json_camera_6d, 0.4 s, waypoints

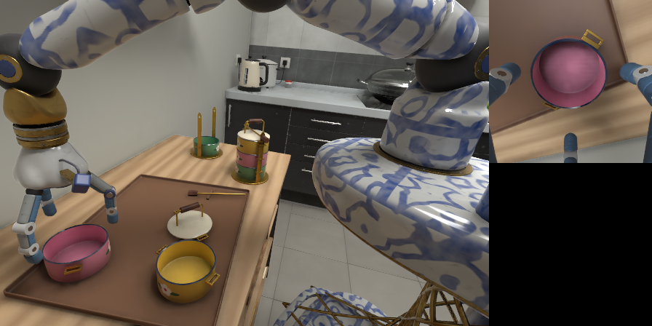R -298 104 427, -8 90 42, -90 11 -42, 117, tips 0 -66 147, 57 33 147, -57 33 147. Camera 375, 8 -91 -42
{"arm": {"position": [-0.298, 0.104, 0.427], "rotation": [0.426, 0.416, -0.804, -0.901, 0.114, -0.419], "gripper": 0.117, "thumb": [0.000, -0.066, 0.147], "index": [0.057, 0.033, 0.147], "middle": [-0.057, 0.033, 0.147]}}

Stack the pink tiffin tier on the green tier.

{"arm": {"position": [-0.287, 0.110, 0.422], "rotation": [0.424, 0.411, -0.807, -0.902, 0.112, -0.417], "gripper": 0.117, "thumb": [0.000, -0.067, 0.147], "index": [0.058, 0.033, 0.147], "middle": [-0.057, 0.033, 0.147]}}
